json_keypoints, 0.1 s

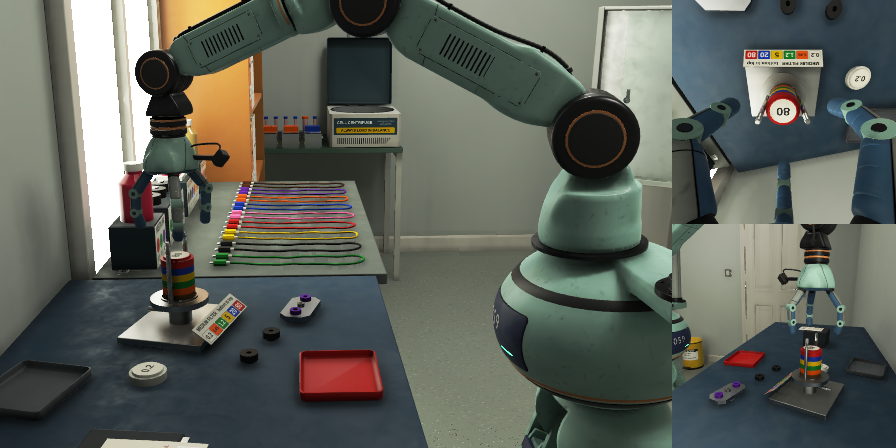R 628 -174 193, 0 0 -100, 72 70 0, 108, tips 0 -62 147, 54 31 147, -53 31 146. Base. Camera 416 1029 516, -5 -96 -26, -100 5 0
{"arm": {"points": [628.2, -173.9, 313.3, 582.0, -218.2, 193.3, 673.8, -129.0, 193.2], "thumb": [0.0, -62.4, 146.6], "index": [53.6, 31.2, 146.7], "middle": [-53.3, 30.7, 146.5]}, "base": [0.0, 0.0, 0.000]}

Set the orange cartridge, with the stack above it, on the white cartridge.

{"arm": {"points": [628.1, -174.9, 311.3, 586.7, -214.5, 191.3, 668.9, -134.7, 191.2], "thumb": [0.0, -51.4, 146.6], "index": [43.6, 25.1, 146.7], "middle": [-42.3, 24.7, 146.4]}, "base": [-0.1, 0.0, 0.000]}
